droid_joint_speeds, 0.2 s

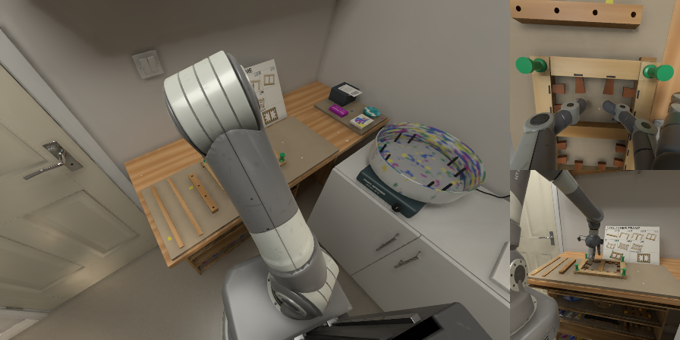R joints -36 28 -41 108 8 66 -52, 559 42 60, -4 7 -100, 96 28 -2, 27, tips 0 -27 176, 30 125 157, 0 24 178, -30 125 157. Torso joints 707. Camera 11 131 691, 59 -22 -78, -35 -94 0

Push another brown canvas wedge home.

[-0.02, 0.01, 0.00, 0.01, 0.00, -0.03, 0.00, 0.82, 0.000, 0.000, 0.000, 0.000, 0.000, 0.000, 0.000, 0.000, 0.000, 0.000, 0.000, 0.000, 0.000]
